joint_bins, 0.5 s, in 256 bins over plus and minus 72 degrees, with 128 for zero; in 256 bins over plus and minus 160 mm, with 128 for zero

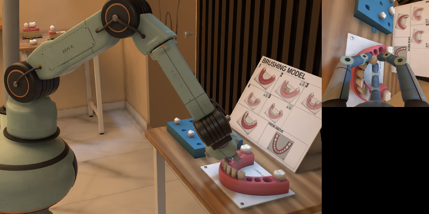R joints 46 47 91 -115 -65 102, 487 -264 88, 51 57 -65, 86 -35 38, 17, tips 0 -18 146, 12 6 144, -16 9 146. Torso joints 281. Base. Camera -80 -1207 658, 33 87 -36, 93 -36 -2

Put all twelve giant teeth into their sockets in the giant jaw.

128 130 127 129 129 126 4 128 128 128 128 127 128 128 127 128 128 128 128 128
